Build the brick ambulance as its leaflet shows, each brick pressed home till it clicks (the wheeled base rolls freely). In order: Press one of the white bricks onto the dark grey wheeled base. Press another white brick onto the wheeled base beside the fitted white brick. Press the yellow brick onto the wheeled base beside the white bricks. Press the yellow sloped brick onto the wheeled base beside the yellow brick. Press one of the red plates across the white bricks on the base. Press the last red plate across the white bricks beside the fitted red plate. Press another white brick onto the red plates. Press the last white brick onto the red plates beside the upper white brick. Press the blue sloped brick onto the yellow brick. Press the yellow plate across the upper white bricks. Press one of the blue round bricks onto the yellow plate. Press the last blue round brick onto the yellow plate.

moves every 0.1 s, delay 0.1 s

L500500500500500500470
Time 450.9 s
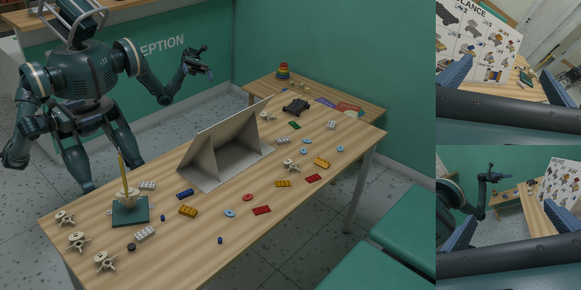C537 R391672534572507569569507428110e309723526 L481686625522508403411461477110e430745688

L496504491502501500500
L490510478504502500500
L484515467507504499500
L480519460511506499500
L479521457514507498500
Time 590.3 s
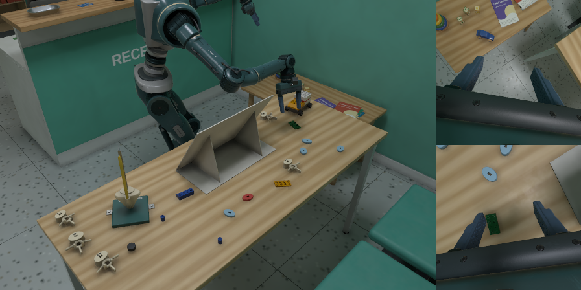C537 R582721610514593467408500461078e512670586 L563680785552585495491499400078e464656802

B499505475
B500502489
hold
hold
hold
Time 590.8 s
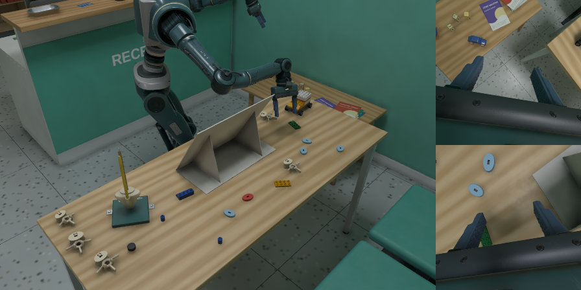C537 R578722604512593466406500465078e507670583 L567681780552585492486499401078e469656802

hold
hold
R497485505502498501532
R492470510504497502500e501487490
R481465518508495503500e498482484
R470468523511492504500
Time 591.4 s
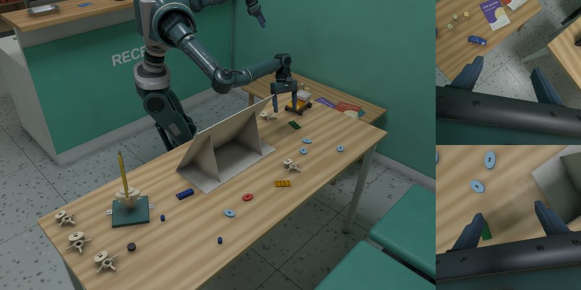C537 R575713607512595471408500462092e507666579 L567681780552585492486499401078e469656802

R460476515509490504500
R453486502506488504500
R452495488503487502500
R453502478500487500500
R455505472499488500500
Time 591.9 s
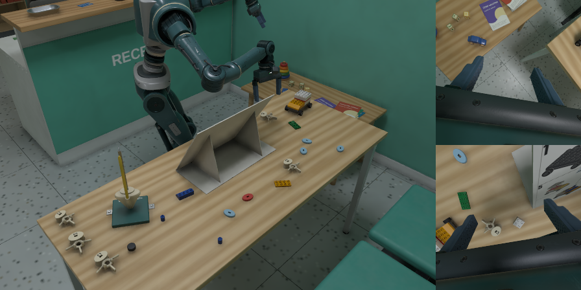C537 R552704609512598484418501443110e491653561 L567680780552585492486499401078e469656802

R457506470499490500500
R458506468498491499500
R458505468499491499500e476411500
R458504467500492500500e477423509
R459503466501494501500e478438514
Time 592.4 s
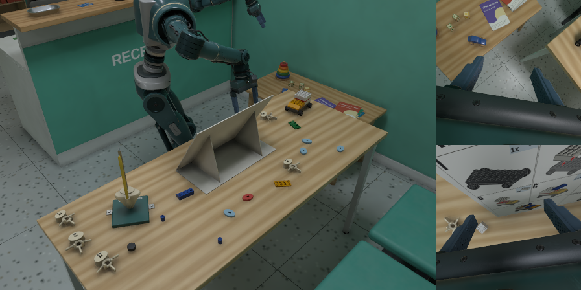C537 R528708592516597484430500428110e474609556 L567680780552585492486499401078e469656802

R457502466501495502500e478449516
R458501467501496502500e481459517
R458500467502497502500e484466517
R458500467502498503500e489471517
R459500466502499503500e498475517
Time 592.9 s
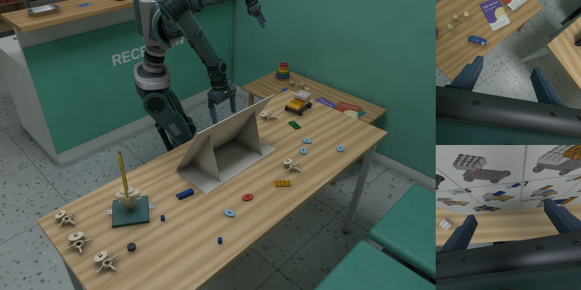C537 R504708573515598488436500423110e464587565 L567680780552585492486499401078e469656802

R458500466503499504500e510479518
R458499466503500504500e525483518
R459499466503501504500e536492514
R459499466503501504500e535502507
R460500465502501503500e527511499
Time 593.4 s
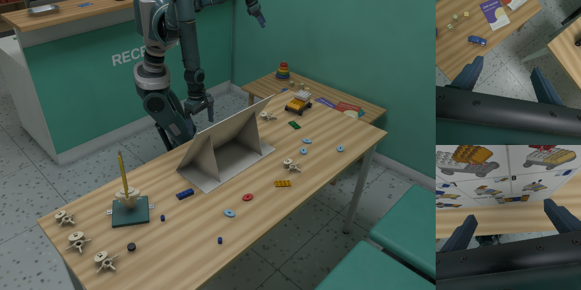C537 R481708553508599493436500423110e477580573 L567680780552585492486499401078e469656802

R461502464502502503500e517517492
R462504463502503503500e507521486
R464508461501505501500
R469513459499506499500
R478521458496507497500
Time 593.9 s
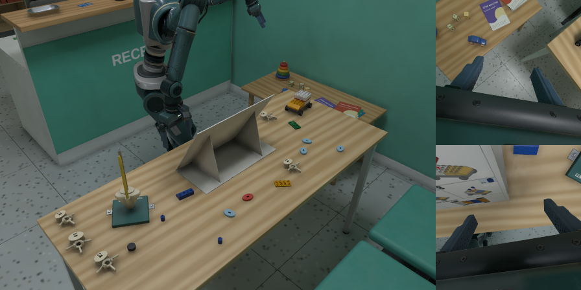C537 R460711532505600496431501427110e480593564 L567680780552585492486499401078e469656802

R488528459493508494500
R499536462490509491500
R509540467488509490500
R513540474489507492500
R513537480491505494500
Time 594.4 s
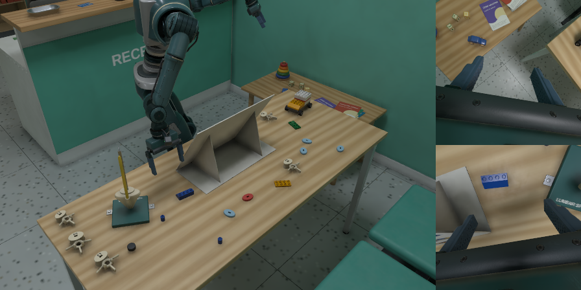C537 R458729512517597480421501438110e473614554 L567680780552585492486499401078e469656802

R511531486494503496500
R509524491496501498500
R505513495
R502505499
hold
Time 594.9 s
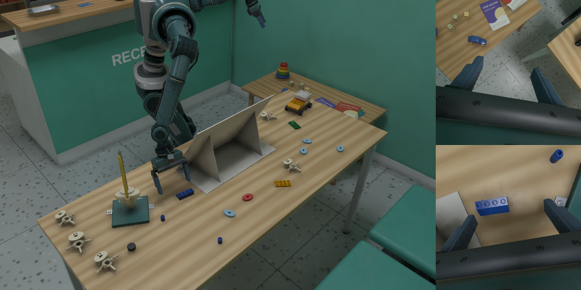C537 R462741506521594472420500441110e473625552 L567680780552585492486499401078e469656802

hold
R500500500
R501501500
R506505502
R511510503501501500500
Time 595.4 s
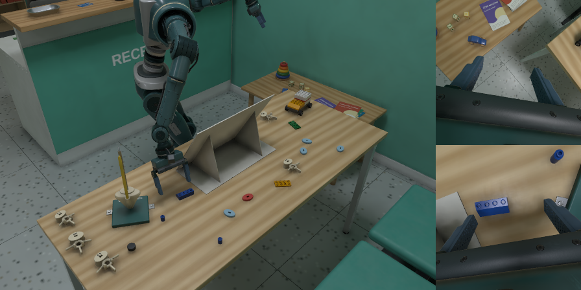C537 R463743506521594472419500441110e473626552 L567680780552585492486499401078e469656802

R510513501
R506514498
R504514497
R502512497
R501508497
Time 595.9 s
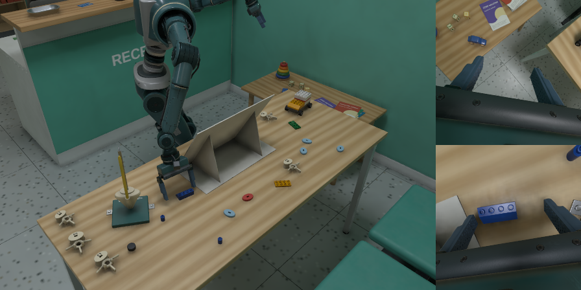C537 R467750506521594473419501441110e474633552 L567680780552585492486499401078e469656802

R501505497
hold
R500501500
R500500500
hold
hold
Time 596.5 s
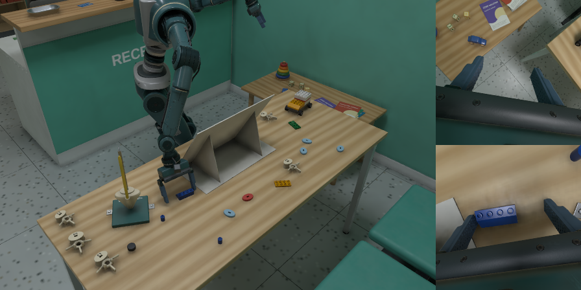C537 R467751505521594472419501441110e474634552 L567680780552585492486499401078e469656802

hold
hold
R501500500
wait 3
R499500498500500500460
R497500497500500500460
R495500498500500501460
R495500498500500501460
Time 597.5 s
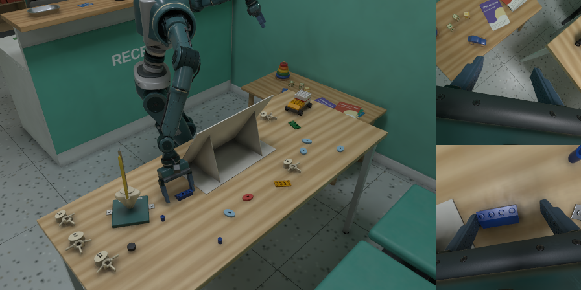C537 R466751504520594472419500441090e474635553 L567680780552585492486499401078e469656802

R496500497500500500460
R496500497500500500460
R497500498500500500460
R498500498500500500460
R499500499500500500490
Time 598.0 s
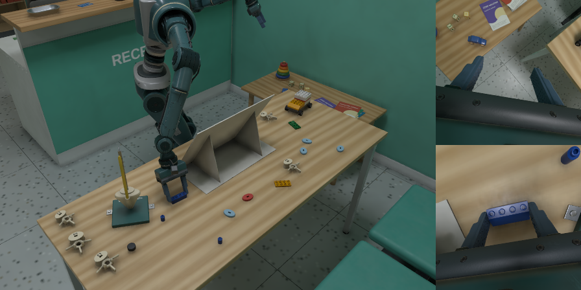C537 R464751503520594473419500441063e474636553 L567680780552585492486499401078e469656802

R499500500500500500490
R500500500500500500490
hold
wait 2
R499484502500496500500
R497466505501492500500
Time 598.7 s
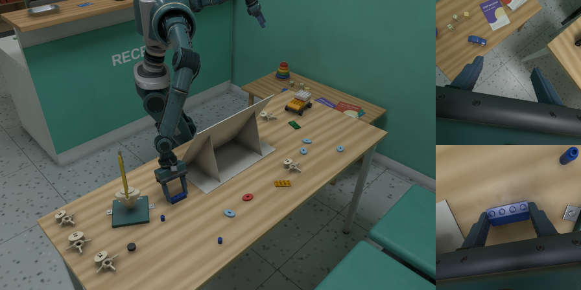C537 R464749503520594473420500439062e474634552 L567680780552585492486499401078e469656802

R492456512502488502500
R486455520503485503500e492454503
R483455526504484504500e492452507
R483457531505484504500e495455510
R488461536505484505500e498456514
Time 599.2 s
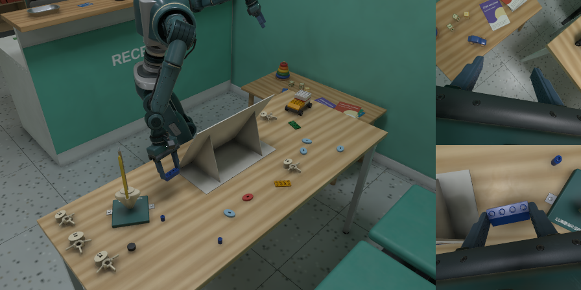C537 R457724514521596483440500420062e471608555 L567680780552585492486499401078e469656802

R496465541504483505500
R508471544503482504500
R518478544502481502500
R527485544501481501500
R533490543501482500500
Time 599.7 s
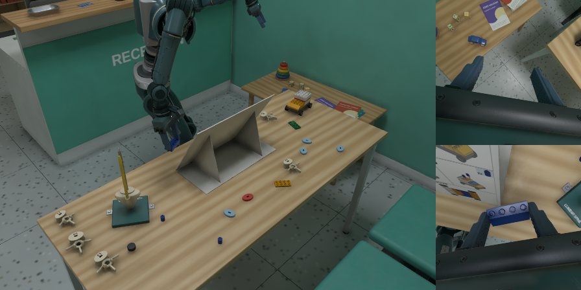C537 R463710538519598494470500405062e471587566 L567680780552585492486499401078e469656802

R537494542500482500500
R539497541500482499500e489485510
R539498540501484498500e484490505
R539499539501484498500e482496500
R539501540500484498500e475505494
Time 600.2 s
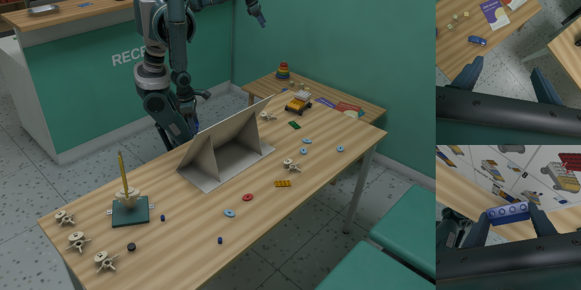C537 R484707561522598501503500400062e464580570 L567680780552585492486499401078e469656802

R538502541500485498500e470515487
R538502542501485498500e476523483
R538502540501486497500e490527482
R537504541501486497500
R537504540501487498500
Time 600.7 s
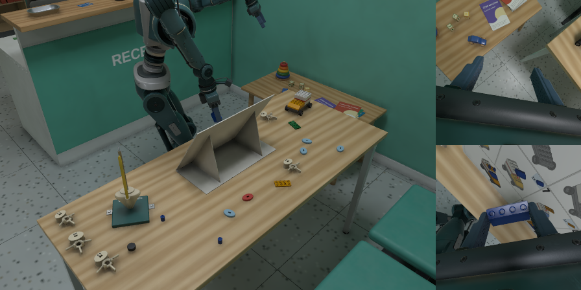C537 R505709584525597508531500405062e455592561 L567680780552585492486499401078e469656802

R538504540501488498500
R539504540501489498500
R539504540501491498500
R539504539501492498500
R541505537501492499500
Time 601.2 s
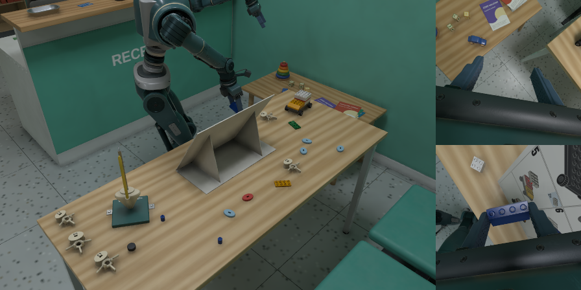C537 R526711606526596515550500413062e470615553 L567680780552585492486499401078e469656802

R541505536501493499500
R541505535501495499500
R542505535500495498500
R542505535500495499500
R542506534501496499500
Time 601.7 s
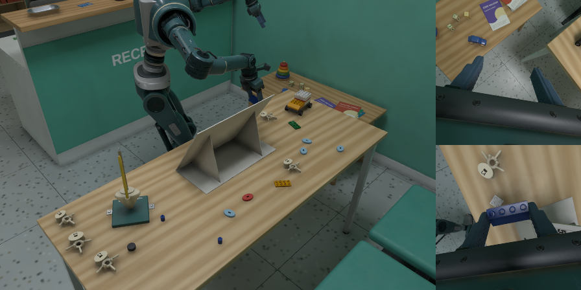C537 R550714626525595518559500420062e489647559 L567680780552585492486499401078e469656802

R543506534501496499500
R543506533500496499500
R543506533500497499500
R543506532501497498500e533516538
R543507531501496498500
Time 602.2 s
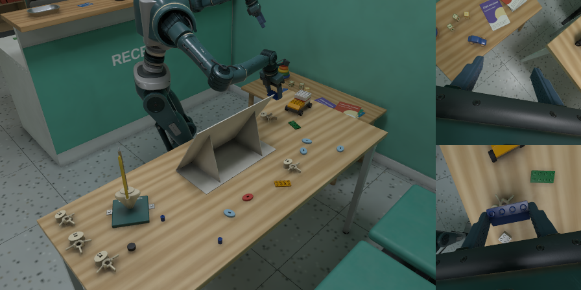C537 R574717645524595521565501424062e508664579 L567680780552585492486499401078e469656802

R544507532500496499500
R543508531500496499500
R543509531500495499500
R540511528500494499500
R534512523500494498500
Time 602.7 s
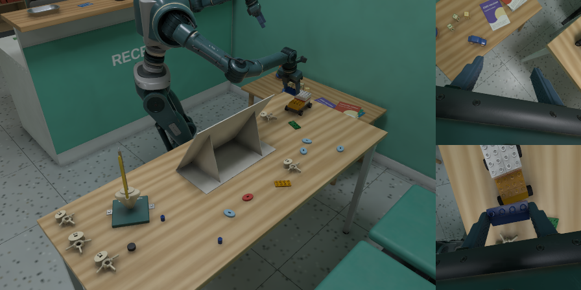C537 R597722662522595524572501431062e524666606 L567680780552585492486499401078e469656802

R524515516501493498500
R515517510500493499500
R508511503
R503504500500499499500
hold
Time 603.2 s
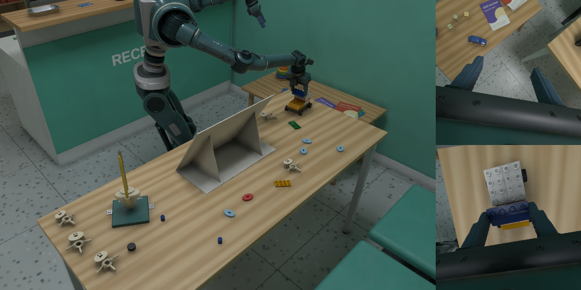C537 R605728668521594526578500438062e527665619 L567680780552585492486499401078e469656802

hold
R500510498
R500520498500501500500
R500521500
R501515502
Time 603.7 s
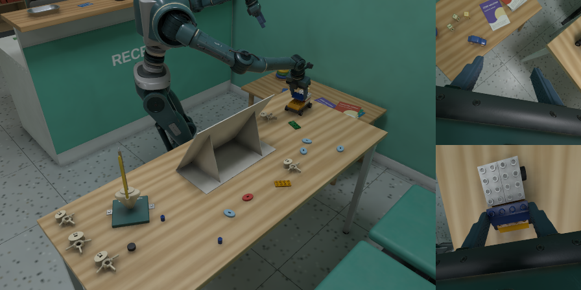C537 R605734667521594527578500437062e527666622 L567680780552585492486499401078e469656802

R500511501
R500507500
R500504499
hold
hold
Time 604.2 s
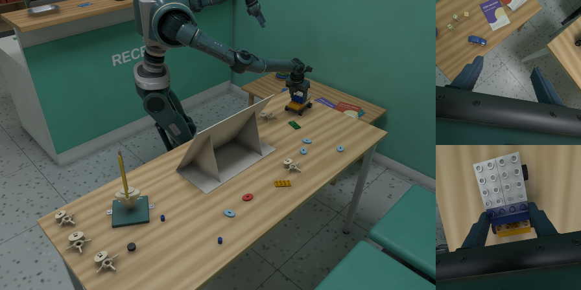C537 R605737668522594527578500437062e526667624 L567680780552585492486499401078e469656802

hold
hold
R500510499499500500500
R500517500498500501500
R499521498
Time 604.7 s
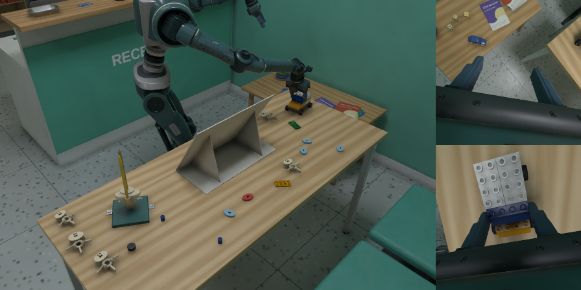C537 R606737669522594527578499437062e527666627 L567680780552585492486499401078e469656802

R498523496
R496523494498501503500
R495523493
R494523492497500503500
R494523492496500502500
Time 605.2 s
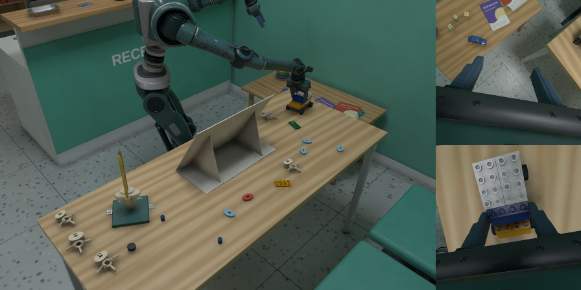C537 R607738670522594527578500437062e527665631 L566680781552585492486499401078e469656802

hold
hold
R494523492496500502500
R494521492
R494512492498500502500
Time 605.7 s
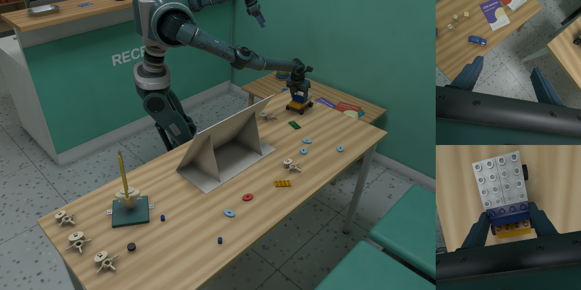C537 R607738670523594527578499437062e527666630 L566680781552585492486499401078e469656802

R495503492499500502500
R497501495
hold
R499501499499501501500
hold
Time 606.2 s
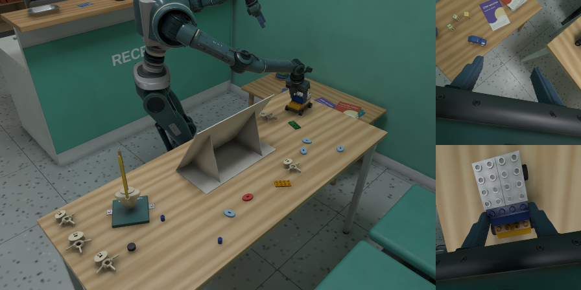C537 R605738668522594526578499437062e526667625 L567680781552585492486499401078e469656802

hold
hold
hold
R500501499499501501516
hold
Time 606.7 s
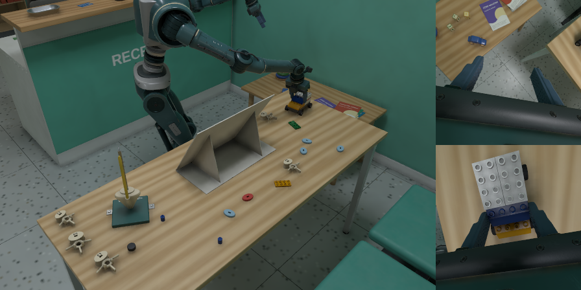C537 R605738668522594526578499437065e526667625 L567680780552585492486499401078e469656802

R500501500
hold
hold
hold
R500498500
R500489500
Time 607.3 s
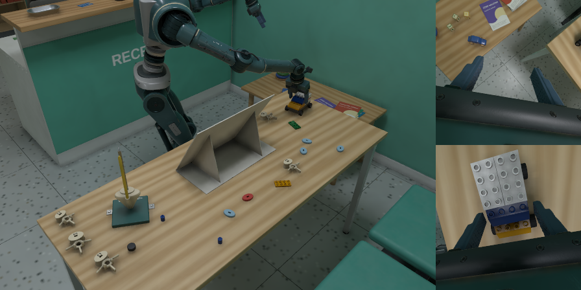C537 R605738668521594525577500437078e527667625 L567680780552585492486499401078e469656802

R500480500
R500476500
R500476500
R501479500
R500483500
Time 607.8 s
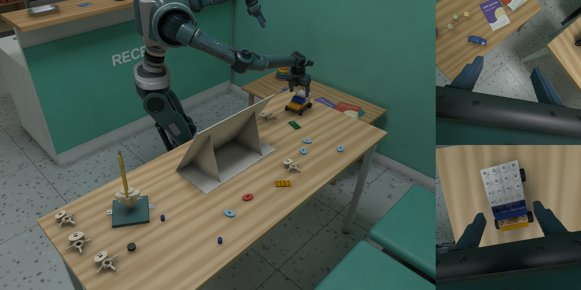C537 R605726668522594525577499437078e528663619 L567680780552585492486499401078e469656802

R500490500
R500497500
hold
hold
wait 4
B499498503
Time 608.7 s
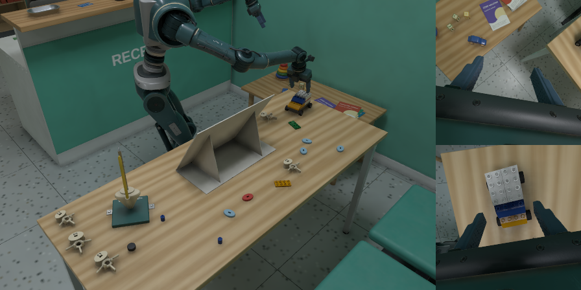C537 R605723668521594525577499437078e528663618 L567680780552585492486499401078e469656802

B497494512
B494488525
B492481538
R499500500 B489475548
B487471556
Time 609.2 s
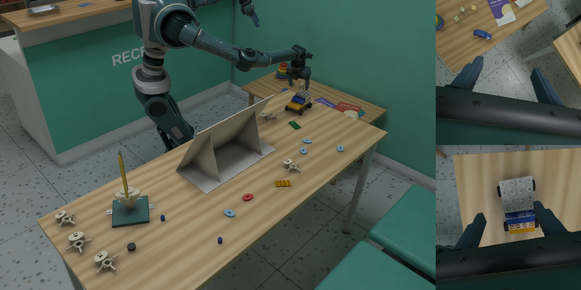C537 R604723679518594527584500446078e533663620 L554681786552585498497499400078e454656796

B486467563
B486465566
B486465567
B486467565
B487470560
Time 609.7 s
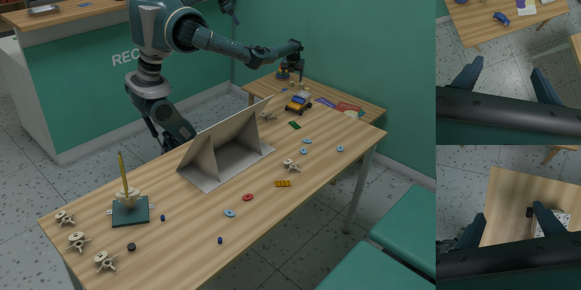C537 R597723701511594531595500468078e543663627 L522680793551585511522499403078e423656778

B488472554
B490477545
B493483534
B495489522
B498495509
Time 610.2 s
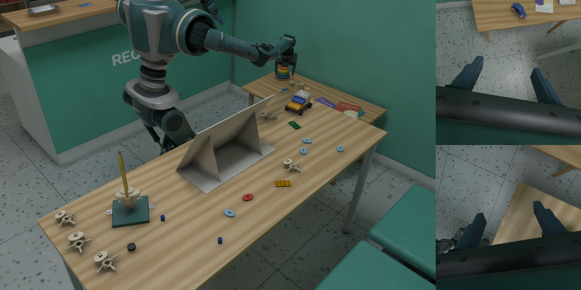C537 R591723714506594532599499484078e548663633 L502680793549585519537499407078e406656763

hold
hold
hold
hold
hold
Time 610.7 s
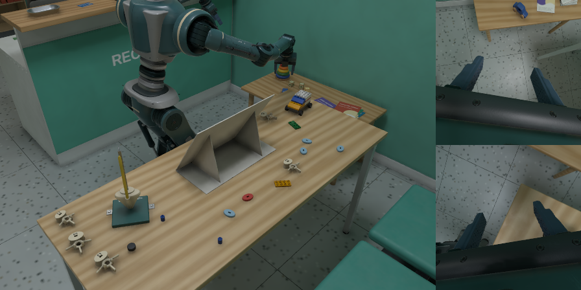C537 R591723715506594533599499484078e548663633 L501680793549585519537499407078e406656763

hold
R502488495500503500500
R504477487500507500500
R509479473500512500500
R513488461500516500500
R515494455500518500500
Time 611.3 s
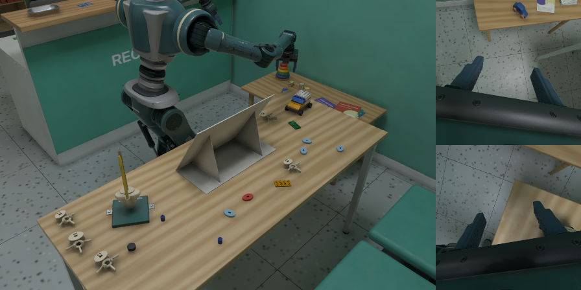C537 R593715706511594531595499470078e553661619 L501680793549585519537499407078e406656763

R514497455500518500500
R514499455500518501500
R514500455500518501500
R515500454500519500500
R514500454500518500500
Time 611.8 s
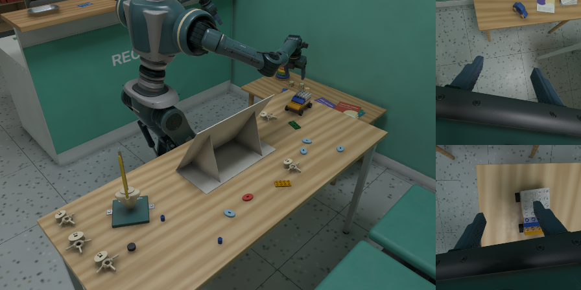C537 R602714681521594526579500439078e554660598 L502680793549585519537499407078e406656763

R514500454500518500500
R514500455500518500500
R514501454499518500500
R513501454500518500500
R511500454500518500500
